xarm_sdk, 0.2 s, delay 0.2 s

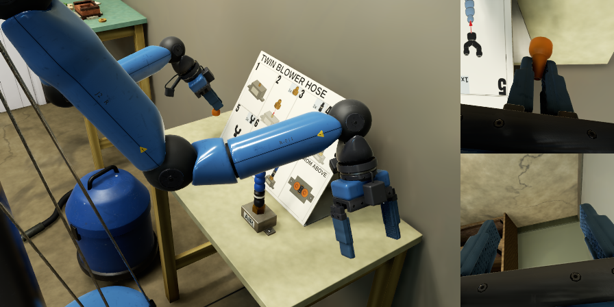R 569 -431 184, 4 -46 -89, 100 7 0, 94. L 539 292 119, 55 -11 -83, 20 98 1, 14. Camera 118 -890 779, 30 77 -56, 93 -37 -1
right.set_servo_cartesian([568.9, -431.4, 184.3, 179.9, 27.5, 94.2])
right.set_gripper_position(850)
left.set_servo_cartesian([538.5, 291.8, 118.8, 179.5, 34.1, 168.0])
left.set_gripper_position(128)

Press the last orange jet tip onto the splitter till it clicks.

right.set_servo_cartesian([569.5, -431.3, 184.1, 179.9, 27.5, 94.2])
left.set_servo_cartesian([515.6, 196.3, 166.8, 180.0, 34.0, 132.9])
left.set_gripper_position(0)
